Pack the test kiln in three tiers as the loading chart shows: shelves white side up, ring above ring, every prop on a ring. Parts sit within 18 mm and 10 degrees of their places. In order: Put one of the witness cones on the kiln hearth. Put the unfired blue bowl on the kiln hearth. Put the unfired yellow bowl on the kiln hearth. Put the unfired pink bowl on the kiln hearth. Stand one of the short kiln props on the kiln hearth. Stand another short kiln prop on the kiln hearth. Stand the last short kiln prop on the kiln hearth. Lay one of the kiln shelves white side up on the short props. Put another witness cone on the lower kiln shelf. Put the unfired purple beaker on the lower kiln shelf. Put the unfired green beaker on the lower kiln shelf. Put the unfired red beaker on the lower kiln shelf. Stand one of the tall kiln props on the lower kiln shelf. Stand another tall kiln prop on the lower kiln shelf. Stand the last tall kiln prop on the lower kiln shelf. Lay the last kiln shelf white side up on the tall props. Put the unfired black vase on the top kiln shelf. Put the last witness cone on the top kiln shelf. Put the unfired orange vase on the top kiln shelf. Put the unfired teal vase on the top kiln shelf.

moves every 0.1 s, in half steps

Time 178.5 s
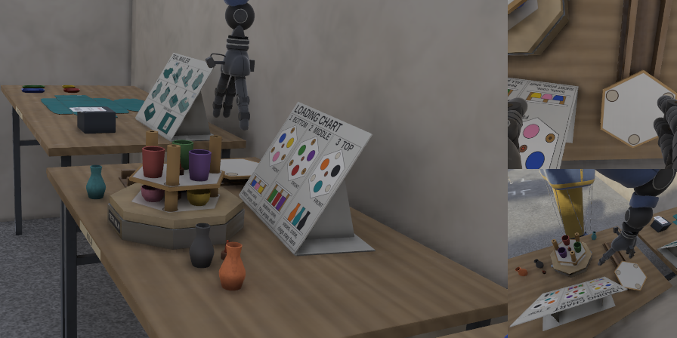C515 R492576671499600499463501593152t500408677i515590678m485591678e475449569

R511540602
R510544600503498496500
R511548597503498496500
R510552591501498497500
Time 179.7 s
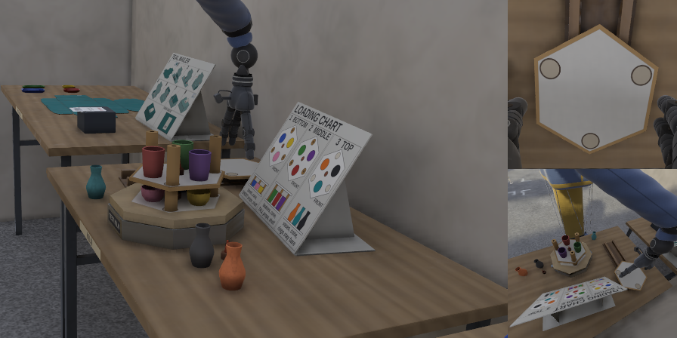C515 R497603705500600500461500592152t500408677i515590678m485591678e459476610

hold
hold
Rt500496497i500505497m500504497
R497498499t500487491i500514492m500514492
Rt500478484i500523486m500522486
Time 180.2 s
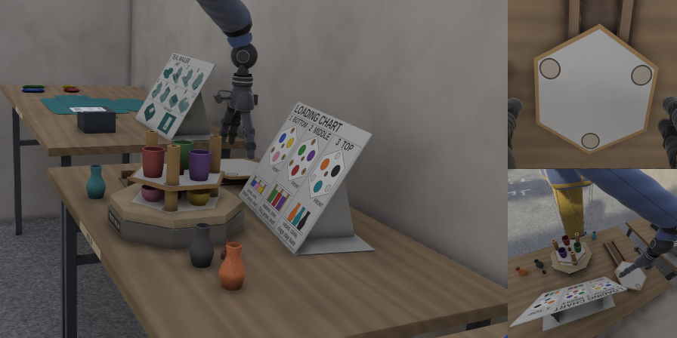C515 R497603705500600500461500592152t500400671i515599674m485599674e459476610

Rt500478483i500523484m500523484
Rt500484487m500516488
Rt500493494i500508494
hold
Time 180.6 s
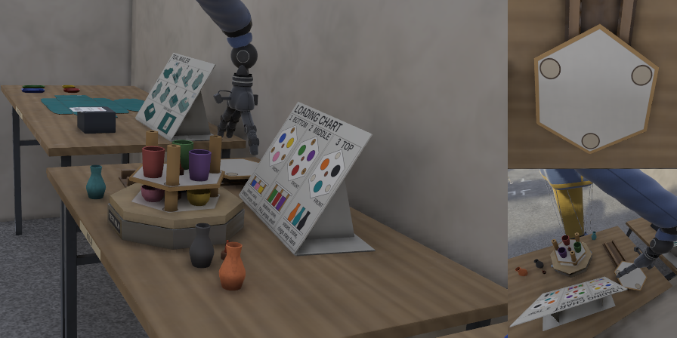C515 R497603705500600500461500592152t500381656i515618660m485617661e459476610

hold
R496524502
R497550504
R497566504500502500500
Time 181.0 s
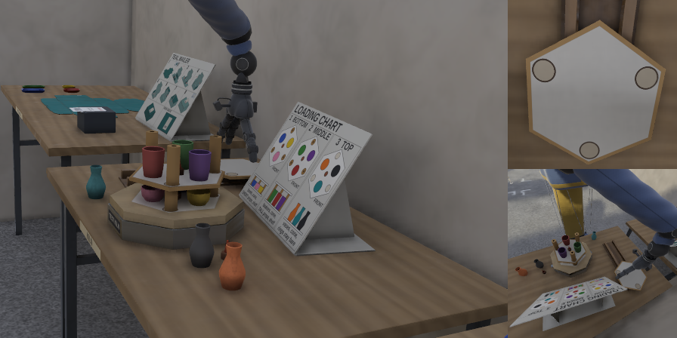C515 R497610705499600499461500592152t500381657i515619660m485617661e458480611

R499560503
R498552501
R497542499
R497532499
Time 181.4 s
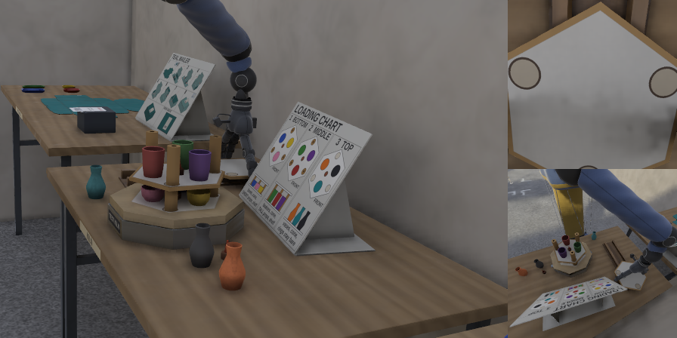C515 R497621705499600500462500592152t500381657i515619660m485617661e455489614

R497522499
R497514499
R498506501
hold
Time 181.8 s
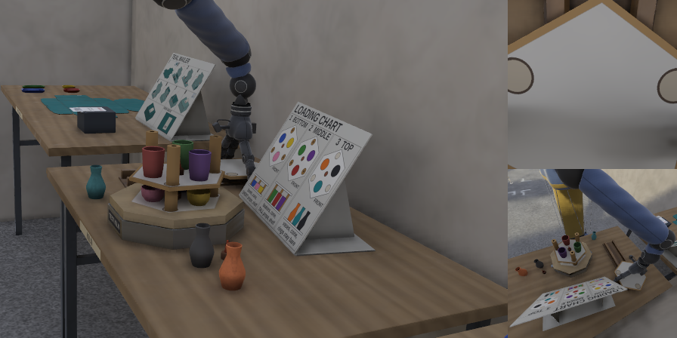C515 R497624706500600500462500592152t500381657i515619660m485617661e454492615

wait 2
Rt500509508i500490506m500491506
R497496499499500498500t500513511i500487509m500487509
Rt500513511i500488508m500493505
Rt500503502i500500499m500499500
